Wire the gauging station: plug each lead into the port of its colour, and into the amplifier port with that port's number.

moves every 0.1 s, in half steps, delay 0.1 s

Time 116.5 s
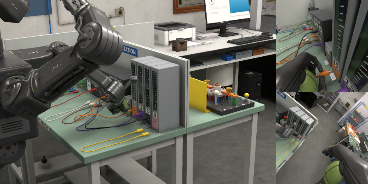C519 R467571570499600500585501553096t515488623i521606624m504606625r487607622l472604602e477552494 L483672684541587527554500416002t515466606i519443608m507455562r490457555l478458551e414599674

hold
L479486491
L464478488
L461482516
L466496550
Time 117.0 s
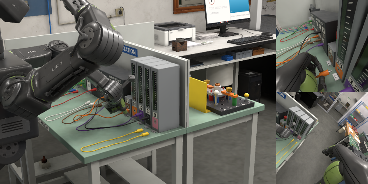C519 R467571570499600500585501553096t515488623i521606624m504606625r487607622l472604602e477552494 L479670682542587527554500416002t515466606i519443608m507455562r490457555l478458551e412597676

L468504572
L471510577
L479520566
L483530548
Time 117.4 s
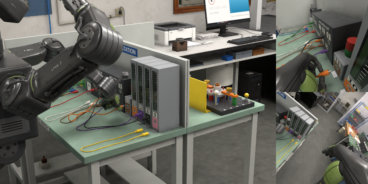C519 R467571570499600500585501553096t515488623i521606624m504606625r487607622l472604602e477552494 L473671696542587527554500416002t515466606i519443608m507455562r490457555l478458551e403596683

L491536525501500497500
L497538506
L499532498
L499522498
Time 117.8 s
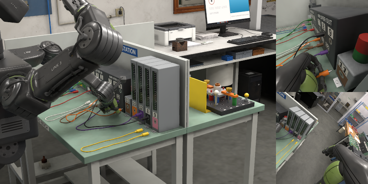C519 R466571570499600500585501553096t515488623i521606624m504606625r487607622l472604602e477552494 L471679702542587527554500416002t515466606i519443608m507455562r490457555l478458551e401600684

L497510499
Lt500494497
Lt500493497i501508495
Lt500491496i501510494
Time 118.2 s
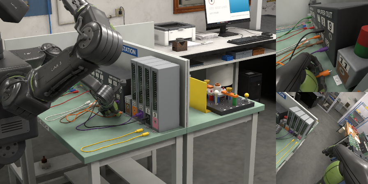C519 R466571570499600500585501553096t515488623i521606624m504606625r487607622l472604602e477552494 L471681702543586527554500416002t516466606i519443608m507455562r490457555l478458551e402602684

Lt500493497i501508496
Lt500498499i501503499
Lt500501500i500499500
Lt500504501i500497500
